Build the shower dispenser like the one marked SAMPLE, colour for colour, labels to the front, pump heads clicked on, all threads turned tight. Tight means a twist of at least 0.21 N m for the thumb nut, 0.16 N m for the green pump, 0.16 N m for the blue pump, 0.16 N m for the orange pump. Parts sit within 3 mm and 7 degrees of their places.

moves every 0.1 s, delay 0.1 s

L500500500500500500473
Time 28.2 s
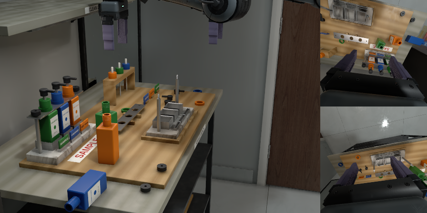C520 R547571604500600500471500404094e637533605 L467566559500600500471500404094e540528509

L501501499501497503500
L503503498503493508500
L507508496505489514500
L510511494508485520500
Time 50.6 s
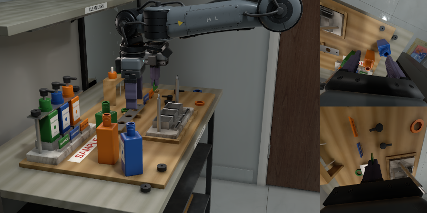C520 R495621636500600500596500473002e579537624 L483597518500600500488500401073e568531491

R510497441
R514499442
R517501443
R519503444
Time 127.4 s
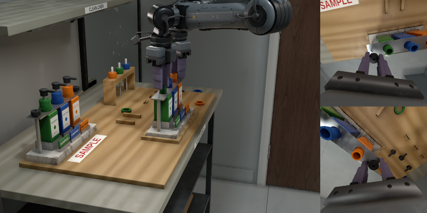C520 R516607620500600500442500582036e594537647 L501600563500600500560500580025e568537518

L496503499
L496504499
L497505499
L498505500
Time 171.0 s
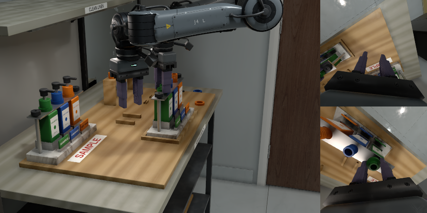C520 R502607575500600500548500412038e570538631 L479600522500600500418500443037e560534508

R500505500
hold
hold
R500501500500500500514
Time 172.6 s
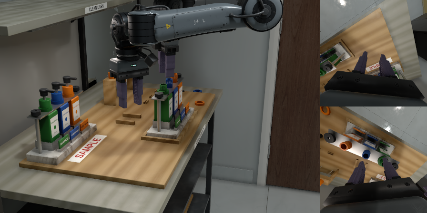C520 R506595588500600499530500405052e581537633 L479600522500600500418500443037e560534508

R520498561500527500500
R520499561500527500500
R519501561501527500500
R518505560501526500500
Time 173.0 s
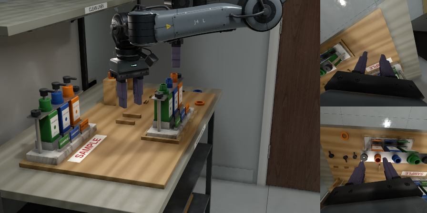C520 R515594614500600500489500401052e601532635 L480600522500600500418500443037e560534508

R519510560500526500500
R519516558500526500500
R518524557501525500500
R517530555501524500500
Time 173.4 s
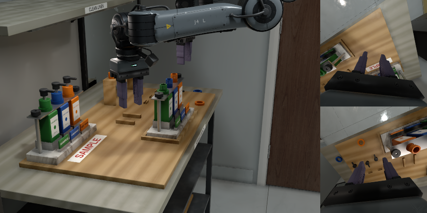C520 R524599640500600499452499412052e610528620 L480600521500600500418500443037e560534508

R516534552501523500500e478507483
R515536549501522500500e475510495
R515537550500522500500e472511502
R515538549500522500500e470511509
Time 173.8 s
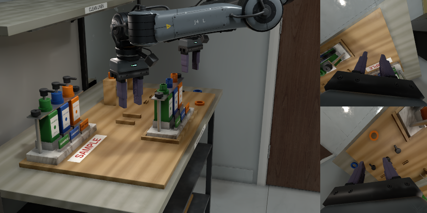C520 R531614663500600500425500434052e601530611 L479600522500600500418500443037e561534508

R515537548501521500500
R516537549501521500500
R516536549500521500500
R512533541500518500500
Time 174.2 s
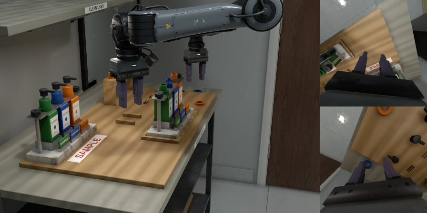C520 R539631685500600500408500462052e588535618 L480600522500600500418500443037e560533508

R508527527501512500500
R505520513501506500500
R502510504
hold
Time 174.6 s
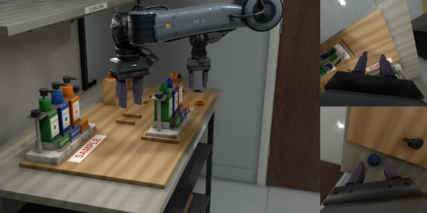C520 R542642695500600500403500477052e580537629 L479600522500600500418500443037e560533508

R499500500500500500500
hold
hold
R500506500
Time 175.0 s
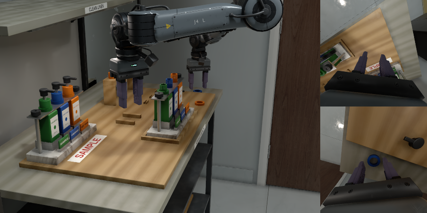C520 R542642695500600500403500477052e579537630 L479600522500600500418500443037e560533508

R500512500
R499512500
R499509500
R500505500
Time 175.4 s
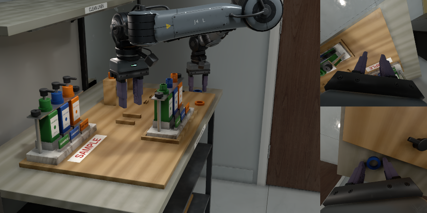C520 R542646695500600500403500477052e578537632 L479600522500600500418500443037e560533508

R500502500
R500500500
hold
R500500500500500500460
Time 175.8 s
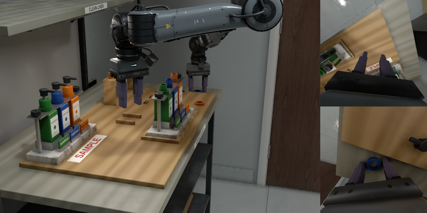C520 R542647695500600500403500477052e578537633 L479600522500600500418500443037e560533508

R500500500500500500460
R500500500500500500460
hold
hold
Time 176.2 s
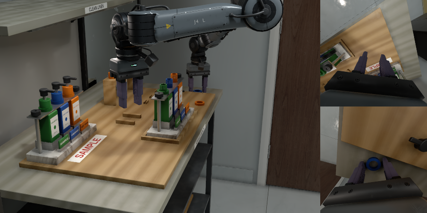C520 R542647695500600500403500477045e578537633 L479600522500600500418500443037e560533508

R500500500500500500462
R500497499
R499485496
R496473490500499500500
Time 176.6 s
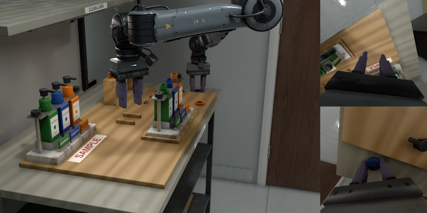C520 R542646695500600500403500477037e578537632 L479600522500600500418500443037e560533508

R491467473500496500500
R486466456500494500500
R483467446500493499500
R482467445500492500500
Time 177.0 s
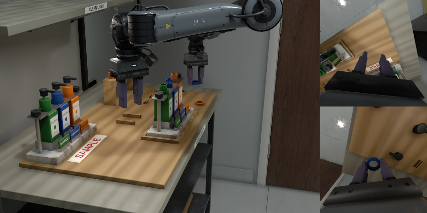C520 R537631681500600500404500471037e584536619 L479600521500600500418500443037e560533508

R482467445499492500500
R482467445499492500500
R481467446500492500500
R481467445500492500500
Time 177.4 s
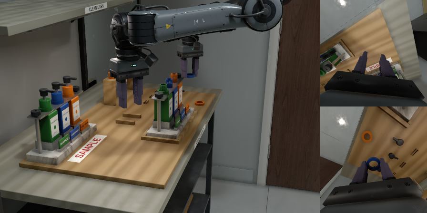C520 R529616657500600501409500459037e597531609 L479600521500600500418500443037e560533508

R482467444499492500500
R482468444499492500500
R481470443499492500500
R481473442499492500500
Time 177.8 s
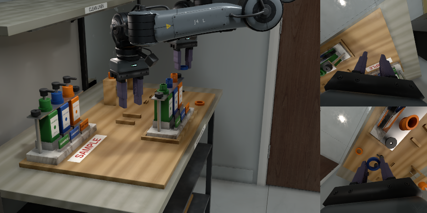C520 R521602633500600501414500449037e608529623 L480600521500600500418500443037e560533508

R481479440499492500500
R481486439499492499500
R481496439500491499500
R481505442500492500500
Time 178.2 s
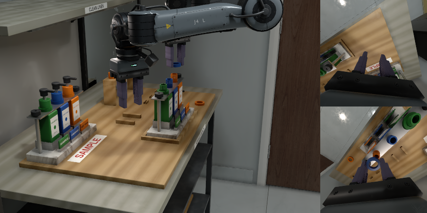C520 R512594607500600500421500439037e597532642 L479600522500600500418500443037e560533508

R486512458499494500500
R491514474499496500500
R497510489
hold
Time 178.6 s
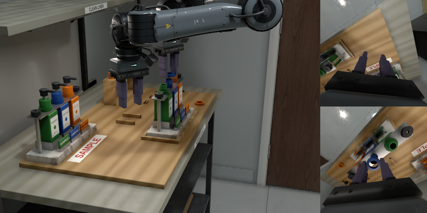C520 R507599591501600500426501433037e584536638 L480600521500600500418500443037e560533508

hold
R500500500
hold
hold
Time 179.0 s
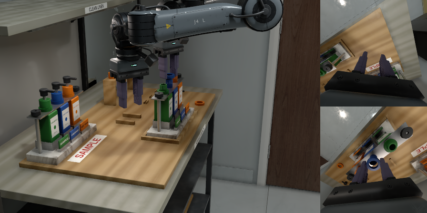C520 R507599591500600500426500433037e583536638 L479600522500600500418500443037e560533508

hold
hold
hold
hold
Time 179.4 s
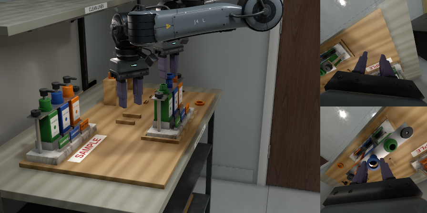C520 R507599591500600500426500433037e583536638 L479600522500600500418500443037e560533508

hold
R500501501
R501503501
R502504500
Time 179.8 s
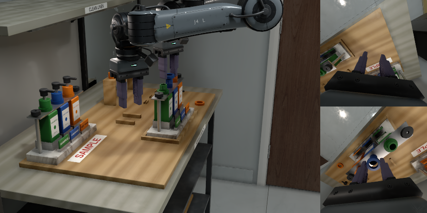C520 R507600592500600500426500433037e583536638 L479600522500600500418500443037e560533508

R501504500
R500503500500496501500
R500502500500488501500
R500502500500483500500
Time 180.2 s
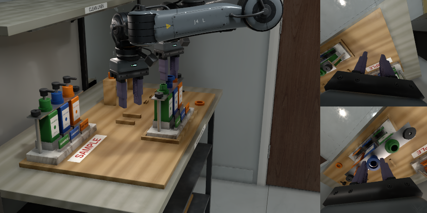C520 R507601592499600500429500429037e584536637 L479600522500600500418500443037e560533508

R500502500499482500500
R500502499499486500500
R501504500
R500505500
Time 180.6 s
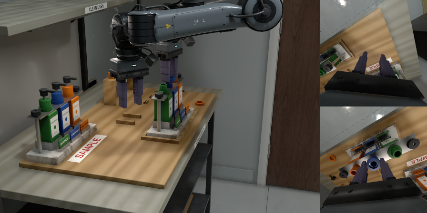C520 R508602591500600499447499415037e585536637 L480600522500600500418500443037e560533508

R500506500
R500506500
R500505500
R500505500
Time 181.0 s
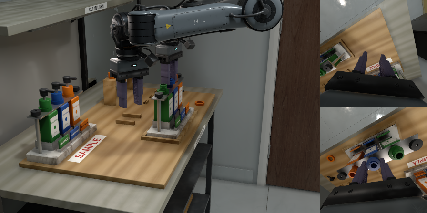C520 R508605591500600499447499415037e585536636 L479600522500600500418500443037e560533508

R500506500
R500506500
R499505500
R500505500
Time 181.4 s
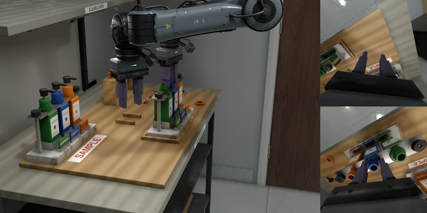C520 R508607591500600499447499415037e585536635 L479600522500600500418500443037e560533508

hold
hold
hold
R500500500500500500514
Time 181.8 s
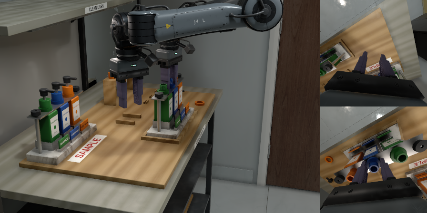C520 R508608591500600499447499415037e585536635 L479600522500600500418500443037e560533508

hold
hold
hold
R500495501
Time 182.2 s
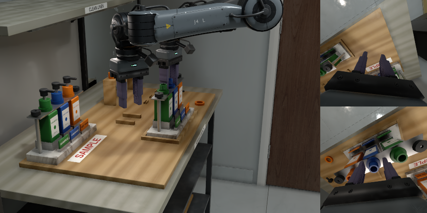C520 R508608591500600499447499415051e585536635 L479600521500600500418500443037e560533508

R500483500
R506473503500499500500
R521473510500497500500
R535484519501495499500
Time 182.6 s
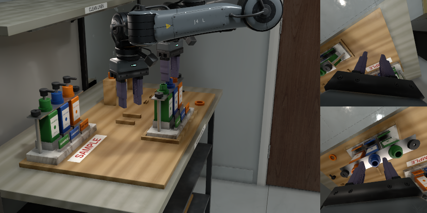C520 R509600593499600499448499414051e586536638 L479600521500600500418500443037e560533508

R541504528501494499500
R538520536500494500500
R531530542500494500500
R522534545500494500500e535486487
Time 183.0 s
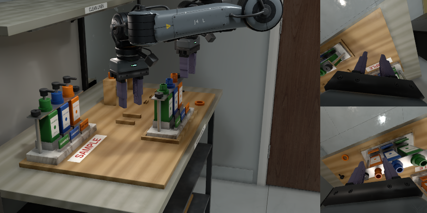C520 R526603606500600500456500410051e602530646 L480600522500600500418500443037e560533508

R516536546500494500500e524491485
R515537546500495500500e514495486
R515538546500495500500e506498492
R514537546501495500500
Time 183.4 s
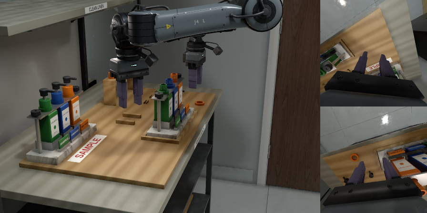C520 R534619626500600499464499407051e614525639 L479600521500600500418500443037e560534508

R513535546501495500500
R511532539500495500500
R508527525
R504519512
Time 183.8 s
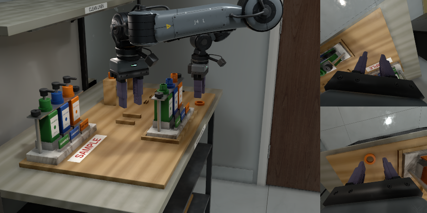C520 R539634644500600500471500404051e612526641 L479600522500600500418500443037e560534508

R501509504
R500502501
hold
hold
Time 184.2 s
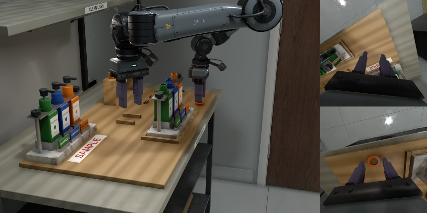C520 R540638646500600500471500404051e610527642 L479600522500600500418500443037e560534508

hold
R500506500
R499512500500499500500
R498512500
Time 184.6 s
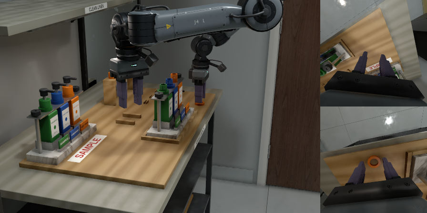C520 R540640646500600500471500404051e609527642 L480600522500600500418500443037e560534508

R499510500
hold
hold
hold
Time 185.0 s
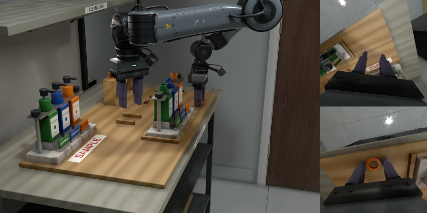C520 R539643646500600500472500404051e607529643 L479600522500600500418500443037e560534508

hold
R500500500500500500460
R500500500500500500460
R500500500500500500460
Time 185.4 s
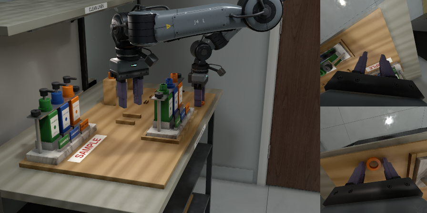C520 R539643646500600500472500404051e607529643 L479600522500600500418500443037e560534508

hold
hold
R500500500500500500460
R500500500500500500490
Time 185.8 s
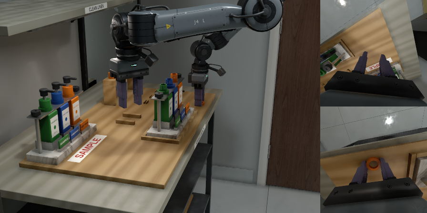C520 R539643646500600500472500404038e607529643 L479600522500600500418500443037e560534508

R500500500500500500490
R500493500500500500490
R499480499
R496466494500498500500
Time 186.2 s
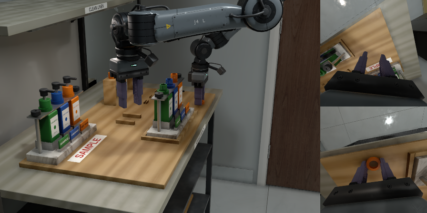C520 R539641646500600500472500404038e607528643 L479600521500600500418500443037e560534508

R490455485500494500500
R485448479500492500500
R483446477500491500500
R483447475500491500500
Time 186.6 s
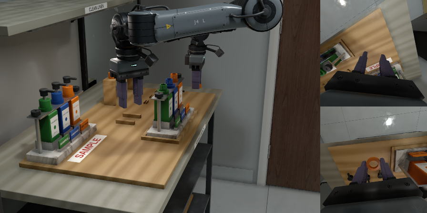C520 R534620639500600500480500402038e614525641 L479600522500600500418500443037e560534508

R481449474500490500500
R478454469500488500500
R473461463500486500500
R470475458500485499500
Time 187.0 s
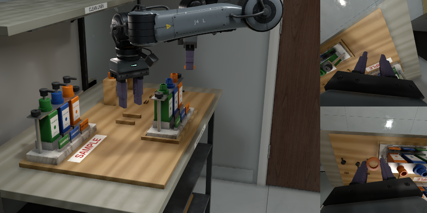C520 R526599627499600500497500400038e614526633 L480600522500600500418500443037e560534508

R467492455500483499500
R472505461500485500500
R483512476499491500500
R493512488499496500500
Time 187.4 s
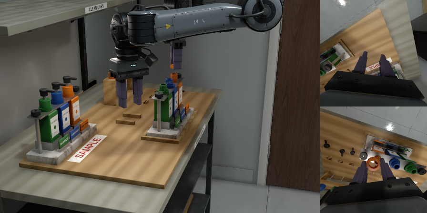C520 R513597610500600501519501402038e599533634 L479600521500600500418500443037e560534508

R498507495
hold
hold
hold
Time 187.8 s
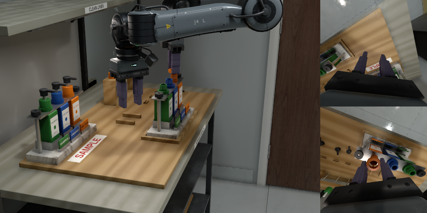C520 R512599608500600500521500402038e595534636 L479600522500600500418500443037e560534508

hold
R500500500
hold
hold
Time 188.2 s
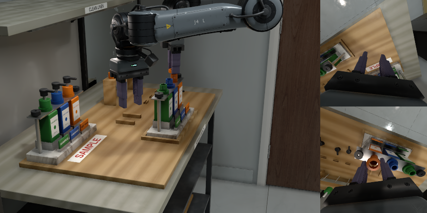C520 R512599608500600500521500402038e595534636 L479600522500600500418500443037e560534508

R500501500
R500503500
R500504500
R500503500
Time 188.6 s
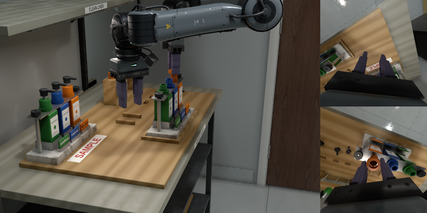C520 R512600608500600500521500402038e595534636 L479600522500600500418500443037e560534508

R500503500500495500500
R499502500500488500500
R499502500500483500500
R500502500500482500500
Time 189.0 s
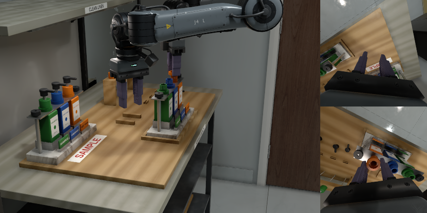C520 R512601608500600500533500405038e594534637 L479600522500600500418500443037e560534508

R500503500500486500500
R500504500
R500505500
R500505500
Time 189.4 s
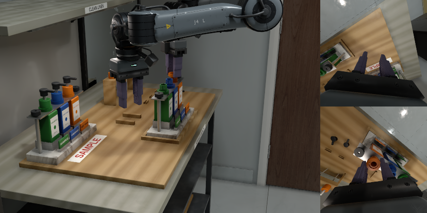C520 R512603608500600500547500412038e593534638 L479600522500600500418500443037e560534508

R500506500
R500506500
R500505500
R500505500
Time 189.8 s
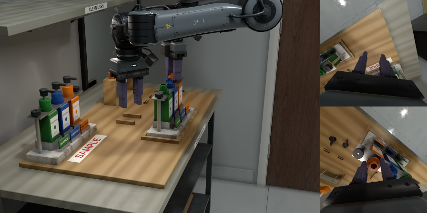C520 R512605608500600500547500412038e592534640 L479600522500600500418500443037e560534508

R500506500
R500506500
R500505500
hold
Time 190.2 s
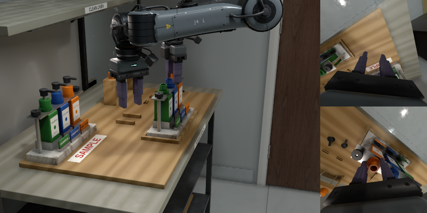C520 R512608608500600500547500412038e591534642 L479600522500600500418500443037e560534508

hold
hold
R501501500500499500510
hold
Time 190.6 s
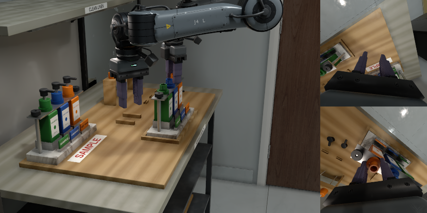C520 R512608608500600500547500412038e590534642 L479600522500600500418500443037e560534508

R500501500500500500500
hold
R500495500
R500482500
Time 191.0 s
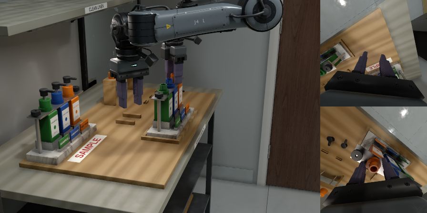C520 R512608608500600500548500412048e590534642 L479600522500600500418500443037e560534508

R495471505500501502500
R484470518499505507500
R473475532499508512500
R465486543499510515500
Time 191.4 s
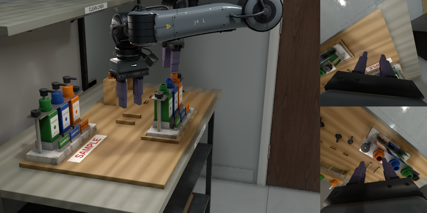C520 R507597613493600499543502410048e595534636 L479600521500600500418500443037e560534508

R460496548498511517500e496494540
R458501550497511518500
R459504550497511518500
R460507548496511518500
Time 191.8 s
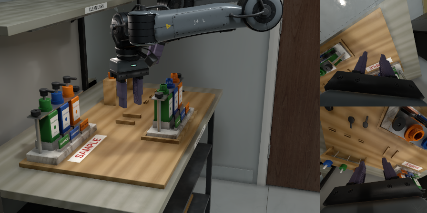C520 R490595634468595499526508404048e594532650 L479600522500600500418500443037e560533508

R460511548495511518500
R460514548495511518500
R461517547495510518500
R463518546495509517500
